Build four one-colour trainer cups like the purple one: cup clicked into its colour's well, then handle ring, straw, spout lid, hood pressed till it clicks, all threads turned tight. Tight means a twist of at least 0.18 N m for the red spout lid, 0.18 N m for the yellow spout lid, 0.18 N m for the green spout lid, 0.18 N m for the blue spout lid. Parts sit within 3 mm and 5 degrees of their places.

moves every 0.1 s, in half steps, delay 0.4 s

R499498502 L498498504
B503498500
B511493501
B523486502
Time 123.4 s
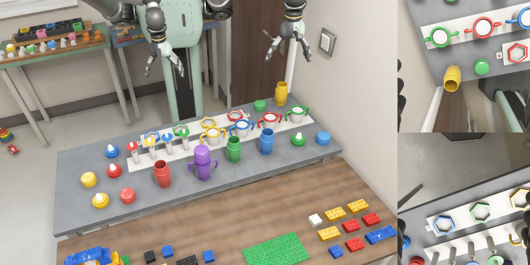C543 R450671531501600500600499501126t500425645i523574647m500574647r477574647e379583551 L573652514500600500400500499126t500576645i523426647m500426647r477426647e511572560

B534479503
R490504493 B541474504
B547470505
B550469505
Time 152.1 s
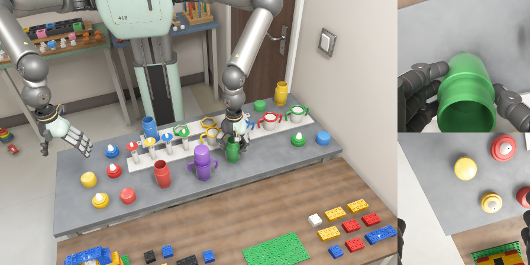C543 R373680429500600500600500504126t500425645i523574647m500574647r477574647e336578488 L517715458499600499400499503050t500537645i523476646m500469647r477476646e549599510

L492414507r500525490
L484412514
L460426531500498500500
L437450551
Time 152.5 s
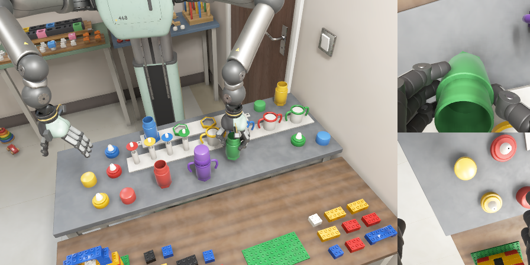C543 R373680429500600500600500504126t500425645i523574647m500574647r477574647e336578488 L517707458499600499400499503048t500535644i523477646m500469647r477477646e550596511

L417474568501498498500
L403490579503496499500e479492476
L396498582502496501500e470492467
L395506584
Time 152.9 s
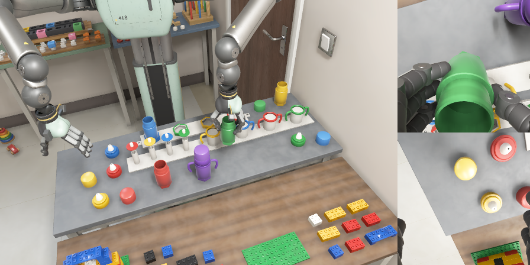C543 R373680429500600500600500504126t500425645i523574647m500574647r477574647e336578488 L511691463499600498400499502048t500535644i523477646m500469647r477477646e553588516

L397526585500496500500
L397544585
L409560575502496501500
L420566565
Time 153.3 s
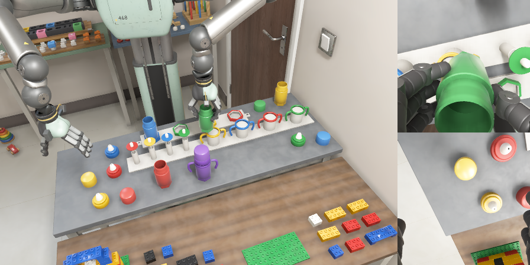C543 R373680429500600500600500504126t500425645i523574647m500574647r477574647e336578488 L489689480500600499400500500048t500535644i523477646m500469647r477477646e549586512

L447548543
L471526526
L491510513
L499502506
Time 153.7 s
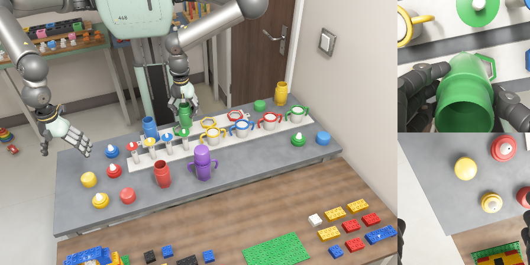C543 R373680429500600500600500504126t500425645i523574647m500574647r477574647e336578488 L468700497500600500400500497048t500535644i523477646m500469647r477477646e535593499

hold
hold
L500498500
hold
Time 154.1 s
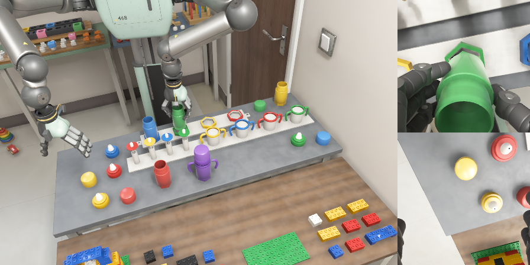C543 R373680429500600500600500504126t500425645i523574647m500574647r477574647e336578488 L462706501500600500400500497048t500535644i523477646m500469647r477477646e526600493

L502498501
hold
L502498501t500454478m500535487
hold
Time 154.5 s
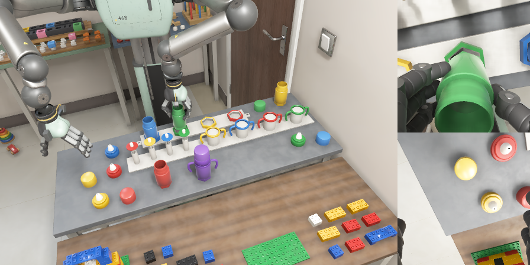C543 R373680429500600500600500504126t500425645i523574647m500574647r477574647e336578488 L462706501500600500400500497048t500535644i523477646m500469647r477477646e526600493

hold
hold
L498506504499498497500
L496512504
L496518504e485508495
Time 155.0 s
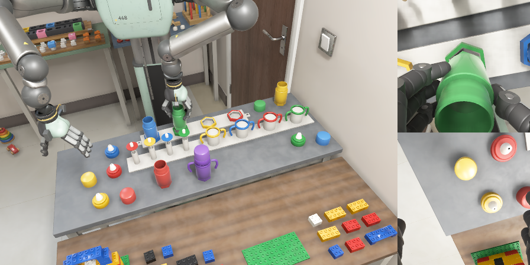C543 R373680429500600500600500504126t500425645i523574647m500574647r477574647e336578488 L463706501500600500400500497048t500535644i523477646m500469647r477477646e526600494

L499522502
L500522500
L501522503
L499520502500500500500
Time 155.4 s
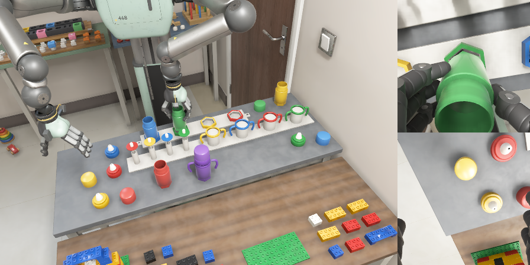C543 R373680429500600500600500504126t500425645i523574647m500574647r477574647e336578488 L462708501501600500400501496048t500535644i523477646m500469647r477477646e525601493

L499518502
L499526502t500453477i500524491m500532490r500524491
L499530502
L499532502
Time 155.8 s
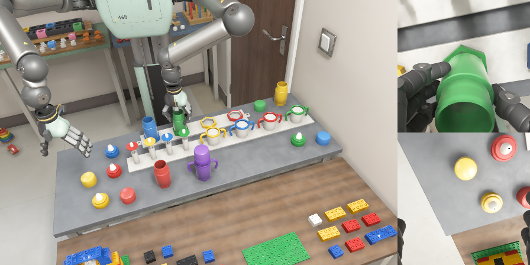C543 R373680429500600500600500504126t500425645i523574647m500574647r477574647e336578488 L462712501501600500400501496048t500535644i523478646m500469647r477477646e523604492

hold
L502528501
L502520501
L502514501
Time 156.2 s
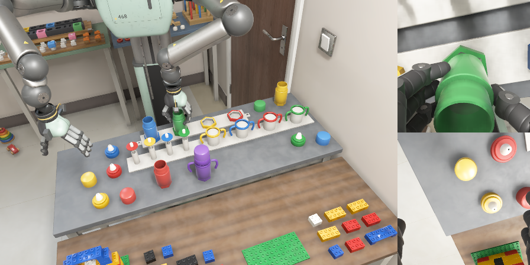C543 R373679430501600499600500504126t500425645i523574647m500574647r477574647e336578488 L462713501502600499400502496048t500534644i523477645m500469647r477477645e523604492

L501508503
L501506503
hold
hold
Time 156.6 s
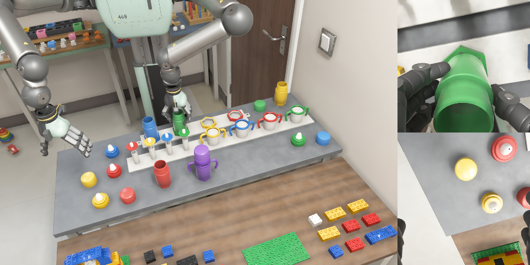C543 R373680429501600500600500504126t500425645i523574647m500574647r477574647e336578488 L462713501502600500400502496048t500534643i523477645m500468647r477476645e523604492

L502502501
L502498501
hold
L502496501
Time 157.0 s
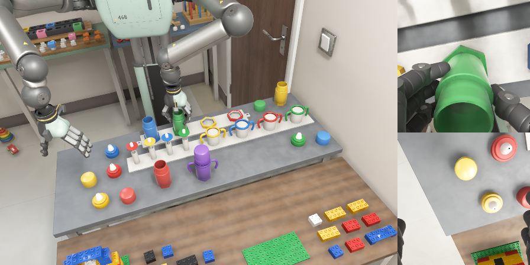C543 R373680429501600500600500504126t500425645i523574647m500574647r477574647e336578488 L462713501502600500400502496048t500534643i523477646m500468647r477476645e523604492

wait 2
Lt500474492i500513496m500517496r500513496
Lt500499500i500501500m500501500r500501500
Lt500501500i500499500m500499500r500499500
hold
L499498502t500499500i500499500m500499500r500499500
L499498502t500499500i500499500m500499500r500499500
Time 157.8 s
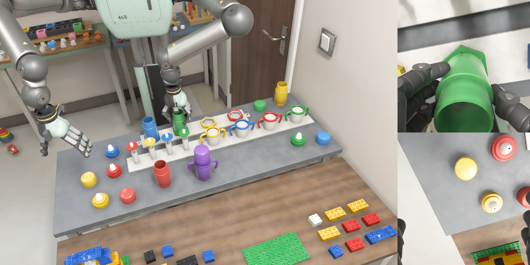C543 R373680429501600500600500504126t500425645i523574647m500574647r477574647e336578488 L462713501502600500400502496048t500534644i523477646m500468647r477476646e523604492

L499490502t500503500i500495500m500495500r500495500
L501480503t500508500i500486500m500492499r500486500
L501458503t500513500i500482500m500490499r500480500
L501434503t500513500i500483500m500490499r500483500
